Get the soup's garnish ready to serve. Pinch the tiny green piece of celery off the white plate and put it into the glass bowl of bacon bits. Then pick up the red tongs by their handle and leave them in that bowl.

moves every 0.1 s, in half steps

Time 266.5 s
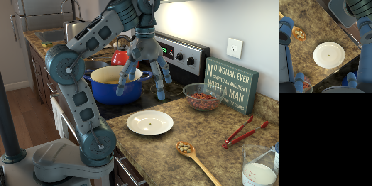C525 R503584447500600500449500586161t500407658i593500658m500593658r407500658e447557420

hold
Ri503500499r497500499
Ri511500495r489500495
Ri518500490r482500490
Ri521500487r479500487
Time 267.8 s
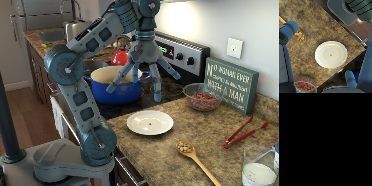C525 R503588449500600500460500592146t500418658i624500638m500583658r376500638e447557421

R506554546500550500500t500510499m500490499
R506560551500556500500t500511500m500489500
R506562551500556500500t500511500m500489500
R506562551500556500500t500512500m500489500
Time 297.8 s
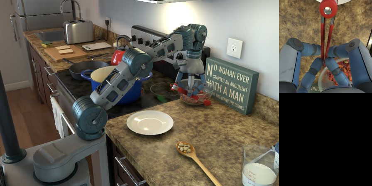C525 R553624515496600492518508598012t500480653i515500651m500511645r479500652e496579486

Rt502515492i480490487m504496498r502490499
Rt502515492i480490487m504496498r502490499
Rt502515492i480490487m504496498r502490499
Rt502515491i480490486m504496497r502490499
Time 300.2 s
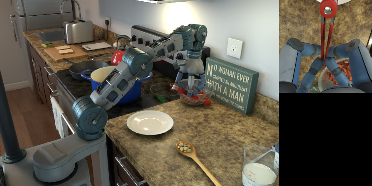C525 R553623515496600492518508598012t500480653i515500651m500511645r479500652e496579486

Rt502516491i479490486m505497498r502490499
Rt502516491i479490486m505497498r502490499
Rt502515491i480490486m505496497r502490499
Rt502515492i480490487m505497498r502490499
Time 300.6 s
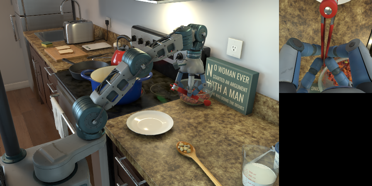C525 R553624515496600492518508598012t500480653i515500651m500511645r479500652e496579486

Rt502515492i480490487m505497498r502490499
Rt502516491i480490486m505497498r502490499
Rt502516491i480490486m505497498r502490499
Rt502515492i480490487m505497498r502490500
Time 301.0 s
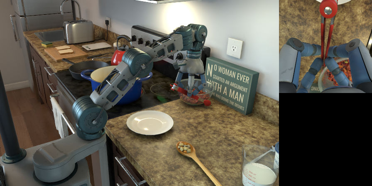C525 R553624515496600492518509598012t500480653i515500651m500511645r479500652e496579486

Rt502515492i480490487m505497498r502490499
Rt502515492i480490487m505497498r502490500
Rt502516491i480490486m505497498r502490499
Rt502516491i480490486m505497498r502490499
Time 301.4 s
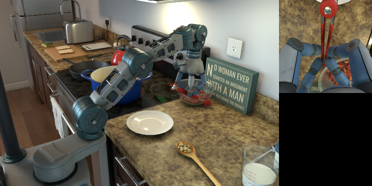C525 R553624515496600492518509598012t500480653i515500651m500511645r479500652e496579486

Rt502516491i480490487m505497498r502490499
Rt502515492i480490487m505497498r502490499
Rt502515492i480490487m505497498r502490500
Rt502516491i480490487m505497498r502490499
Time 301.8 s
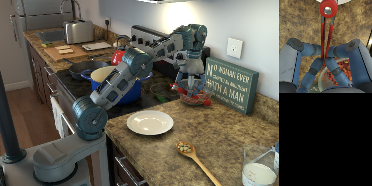C525 R553624515496600492518509598012t500480653i515500651m500511645r479500652e496579486

Rt502516491i480490486m505497498r502490499
Rt502516491i480490487m505497498r502490499
Rt502515492i480490487m505497498r502490499
Rt502515492i480490487m505497498r502490500
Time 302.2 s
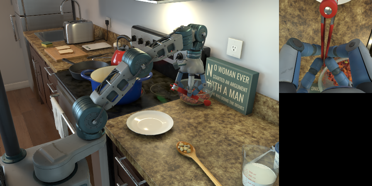C525 R553624515496600492518509598012t500480653i515500651m500511645r479500652e496579486

R500498496t502516491i480490487m505497498r502490499
R505494483501500498500t502516491i480490486m505497498r502490499
R509488471502500495500t502515491i480490486m505497498r502490499
R510480463506500487500t502515492i480490487m505497498r502490499
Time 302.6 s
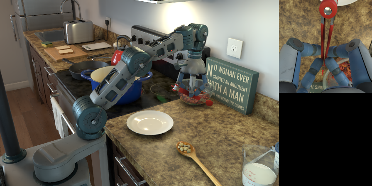C525 R555622510498600493518507598012t500480653i515500651m500511645r479500652e495577484

R506474466511500481500t502515491i480490487m505497498r502490499
R500472480512500477500t502515491i480490487m505497498r502490499
R493474490513500475500t502515491i480490487m505497498r502490499
R491476496516500474500t502515492i481490487m505497498r502490499
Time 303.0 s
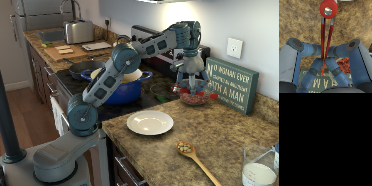C525 R555617507516599503518494598012t500480653i515500651m500511645r479500652e485572480

R492476494516500474500t502515492i481490487m505497498r502490499
R495480491512500479500t502515492i481490487m505497498r502490499
R497486492506500485500t502515492i480490487m505497498r502490500
R498492495503500493500t502515492i480490487m505497498r502490500
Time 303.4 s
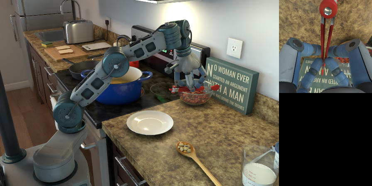C525 R554613506530595511516484597012t500480653i515500651m500511645r479500652e477575479

Rt502515492i480490487m505497498r502490500
R501500498t502516491i480490487m505497498r502490499
Rt502516491i480490487m505497498r502490499
Rt502515491i480490487m505497498r502490499
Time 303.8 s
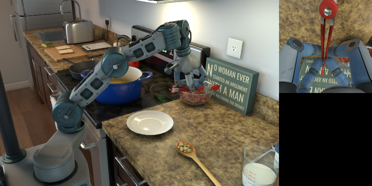C525 R554613506530595511516484597012t500480653i515500651m500511645r479500652e476575479

R500500500501500498500t502515492i481490487m505497498r502490499
Rt502515491i480490487m505497498r502490499
Rt502516491i480490487m505497498r502490499
Rt502516491i480490487m505497498r502490499
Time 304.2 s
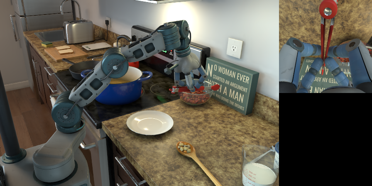C525 R554613506531595511516484597012t500480653i515500651m500511645r479500652e476576479

Rt502515492i480490487m505497498r502490499
Rt502515492i481490487m505497498r502490499
Rt502515491i480490487m505497498r502490499
Rt502516491i480490487m505497498r502490499
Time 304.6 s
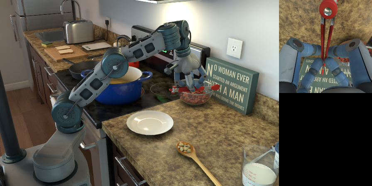C525 R554613506531595511516484597012t500480653i515500651m500511645r479500652e476576479

Rt502516491i480490486m505497498r502490499
R494498508t502515491i480490487m505497498r502490499
R488498521500502500500t502515492i481490487m505497498r502490499
R480500539499502502500t502515491i480490487m505497498r502490499
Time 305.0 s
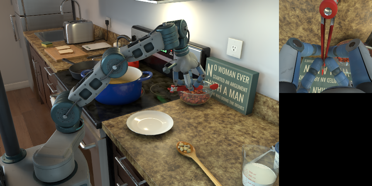C525 R553613508531595511517483597012t500480653i515500651m500511645r479500652e475576480

R473500556499502502500t502515491i480490487m505497498r502490499
R468500567499504502500t502515491i480490487m506497498r502490499
R466500568497504501500t502515492i481490487m506497498r502490499
R468504567498504504500t502515492i481490487m506497498r502490499
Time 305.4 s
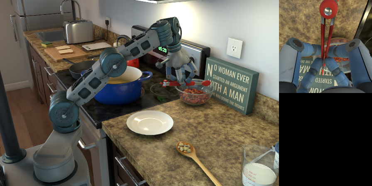C525 R546613523529595509519485597012t500480653i515500651m500511645r479500652e473578488

R471510566498502505500t502515492i480490487m506497498r502490499
R480522555497502507500t502516491i480490487m506497498r502490499
R493534541496502509500t502516491i480490486m506497498r502490499
R500534524496502509500t502515491i480490487m506497498r502490499
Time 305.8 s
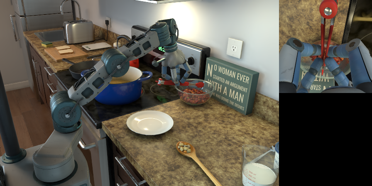C525 R542619534523597506522489597012t500480653i515500651m500511645r479500652e474581495

R502528516496500509500t502515491i481490487m506497498r502490499
R500516509t502515491i481490487m506497498r502490499
R501506503t502515492i480490487m506497498r502490500
Rt502515492i480490487m506497498r502490500
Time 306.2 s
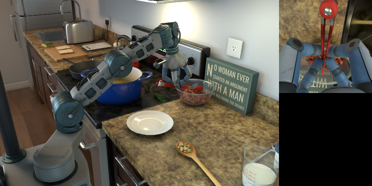C525 R542622535520598504522491597012t500480653i515500651m500511645r479500652e477583497

Rt502515492i480490487m506497498r502490499
Rt502515491i480490487m506497498r502490499
Rt502516491i480490487m506497498r502490499
Rt502516491i480490487m506497498r502490499
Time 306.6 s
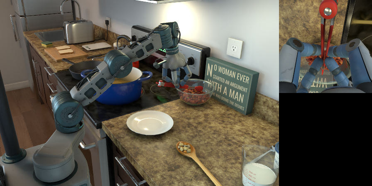C525 R542622535520598504522491597012t500480653i515500651m500511645r479500652e476583497

Rt502515491i480490487m506497498r502490499
Rt502515491i481490487m506497498r502490499
Rt502515491i480490487m506497498r502490499
Rt502515492i480490487m506497498r502490499
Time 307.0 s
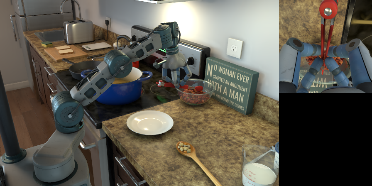C525 R542622535520598504522491597012t500480653i515500651m500511645r479500652e476583497

Rt502515492i480490487m506497498r502490499
Rt502515492i481490487m506497498r502490499
Rt502515491i480490487m506497498r502490499
Rt502516491i480490486m506497498r502490499
